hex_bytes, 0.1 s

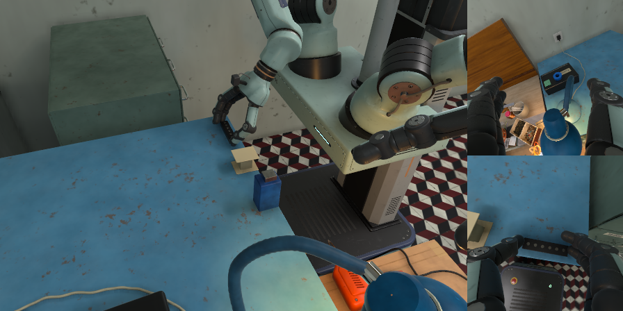R -16 650 856, -52 84 -18, -43 -7 90, 76, tips 0 -51 177, 15 39 178, -15 55 178. L 173 260 250, -83 47 -29, -15 32 94, 152, tips 0 92 177, 15 -91 178, -15 -91 178. Camera 676, 0 66 75, 100 0 0

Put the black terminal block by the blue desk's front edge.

8008008008008008007B88007E780180080080080081B800800800800800800800000800800800800800800800800800
